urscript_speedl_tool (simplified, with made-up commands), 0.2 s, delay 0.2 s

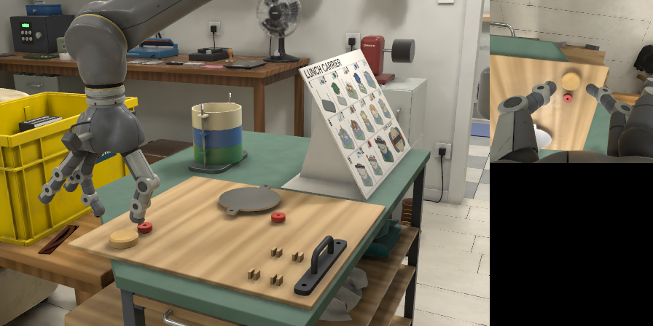R -221 337 844, 0 100 0, -91 0 42, 56, tips 0 -41 176, 30 125 157, 0 38 178, -30 124 157. Base. Camera 415, -1 30 95, 100 2 0

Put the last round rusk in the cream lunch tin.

speedl(in_tool([0.003, 0.000, 0.033, 0.00, 0.00, 0.04]), a=5)
rq_move(161)
set_thumb([0.000, 0.000, 0.000])
set_index([0.000, 0.000, 0.000])
set_middle([0.000, 0.000, 0.000])
set_ring([0.000, 0.000, 0.000])
set_base([0.000, 0.000, 0.00])
